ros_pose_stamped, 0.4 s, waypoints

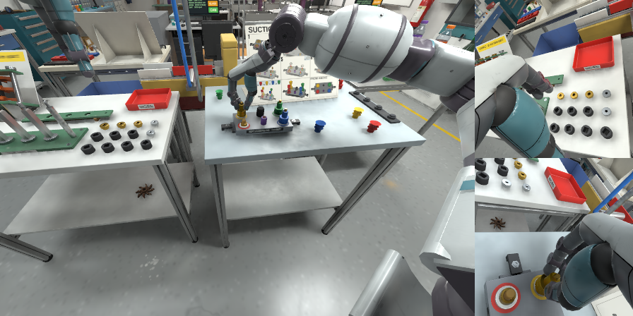R 674 -418 78, -1 0 -100, 95 31 -1, 8, tips 20 44 153, 34 73 154, 9 71 153. L 768 -45 265, 0 0 -100, -100 0 0, 119, tips 22 14 152, 30 -130 154, 6 -130 154. Base. Camera 239 -51 377, 55 -44 -71, -62 -78 0
right_pose: {position: {x: 0.6739, y: -0.4181, z: 0.0779}, orientation: {x: -0.588, y: -0.809, z: 0.004, w: 0.003}}
right_gripper: {position: 0.0075}
right_thumb: {thumb_x: 0.0197, thumb_y: 0.0441, thumb_z: 0.1528}
right_index: {index_x: 0.0335, index_y: 0.0731, index_z: 0.1545}
right_middle: {middle_x: 0.0088, middle_y: 0.0709, middle_z: 0.1533}
left_pose: {position: {x: 0.7677, y: -0.0449, z: 0.2652}, orientation: {x: 0.707, y: -0.707, z: 0.000, w: 0.000}}
left_gripper: {position: 0.1190}
left_thumb: {thumb_x: 0.0215, thumb_y: 0.0135, thumb_z: 0.1519}
left_index: {index_x: 0.0299, index_y: -0.1297, index_z: 0.1536}
left_middle: {middle_x: 0.0058, middle_y: -0.1302, middle_z: 0.1545}
base: {forward: 0.0000, left: 0.0000, turn_left: 0.000}

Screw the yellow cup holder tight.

right_pose: {position: {x: 0.6741, y: -0.4162, z: 0.0769}, orientation: {x: -0.839, y: -0.544, z: 0.002, w: -0.001}}
right_gripper: {position: 0.0000}
right_thumb: {thumb_x: 0.0238, thumb_y: 0.0598, thumb_z: 0.1477}
right_index: {index_x: 0.0316, index_y: 0.0642, index_z: 0.1515}
right_middle: {middle_x: 0.0087, middle_y: 0.0664, middle_z: 0.1513}
left_pose: {position: {x: 0.7680, y: -0.0451, z: 0.2649}, orientation: {x: 0.707, y: -0.707, z: 0.000, w: 0.000}}
